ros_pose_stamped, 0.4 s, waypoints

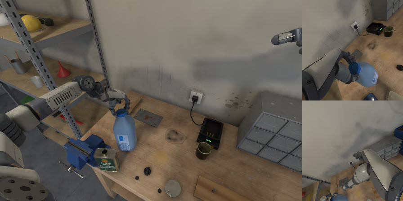R 463 -59 671, 36 78 -50, 86 -49 -14, 96, tips 15 -12 123, 21 106 124, 4 106 125, -13 107 122, -28 104 102. L 470 382 266, -4 -11 -99, -95 30 0, 39, tips 15 -19 124, 23 -72 125, 6 -73 125, -10 -43 56, -22 -41 51. Camera 114 39 761, 66 35 -67, 47 -89 0
right_pose: {position: {x: 0.4631, y: -0.0589, z: 0.6712}, orientation: {x: -0.767, y: -0.405, z: -0.397, w: 0.301}}
right_gripper: {position: 0.0960}
right_thumb: {thumb_x: 0.0149, thumb_y: -0.0120, thumb_z: 0.1231}
right_index: {index_x: 0.0211, index_y: 0.1056, index_z: 0.1242}
right_middle: {middle_x: 0.0039, middle_y: 0.1063, middle_z: 0.1253}
right_ring: {ring_x: -0.0125, ring_y: 0.1067, ring_z: 0.1216}
right_little: {little_x: -0.0282, little_y: 0.1043, little_z: 0.1022}
left_pose: {position: {x: 0.4700, y: 0.3817, z: 0.2658}, orientation: {x: 0.592, y: -0.804, z: 0.033, w: 0.048}}
left_gripper: {position: 0.0387}
left_thumb: {thumb_x: 0.0151, thumb_y: -0.0187, thumb_z: 0.1244}
left_index: {index_x: 0.0234, index_y: -0.0719, index_z: 0.1250}
left_middle: {middle_x: 0.0059, middle_y: -0.0730, middle_z: 0.1253}
left_ring: {ring_x: -0.0100, ring_y: -0.0430, ring_z: 0.0559}
left_little: {little_x: -0.0217, little_y: -0.0415, little_z: 0.0508}

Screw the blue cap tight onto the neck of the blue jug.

right_pose: {position: {x: 0.4630, y: -0.0589, z: 0.6712}, orientation: {x: -0.767, y: -0.405, z: -0.397, w: 0.301}}
left_pose: {position: {x: 0.4684, y: 0.3765, z: 0.2619}, orientation: {x: 0.593, y: -0.805, z: 0.017, w: 0.027}}
left_gripper: {position: 0.0241}
left_thumb: {thumb_x: 0.0161, thumb_y: -0.0345, thumb_z: 0.1215}
left_index: {index_x: 0.0224, index_y: -0.0647, index_z: 0.1235}
left_middle: {middle_x: 0.0059, middle_y: -0.0649, middle_z: 0.1233}
left_ring: {ring_x: -0.0101, ring_y: -0.0432, ring_z: 0.0556}
left_little: {little_x: -0.0214, little_y: -0.0415, little_z: 0.0508}
